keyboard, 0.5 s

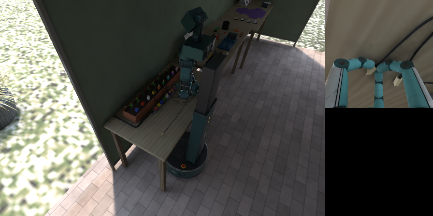R 322 1333 1433, 6 99 9, -89 1 45, 6, tips 0 -20 136, 4 2 134, -8 5 134. Base. Camera 2154, -1 73 68, 100 1 0

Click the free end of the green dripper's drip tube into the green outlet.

> r29 x6 thumb 0 -6 6 index 6 4 10 middle -6 3 10
